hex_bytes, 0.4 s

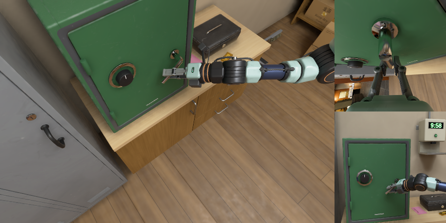R -14 589 489, -89 36 30, 44 84 31, 18. Camera 1444, -3 87 49, 100 3 0

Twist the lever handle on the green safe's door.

7EB7467D39D4810A23FFF
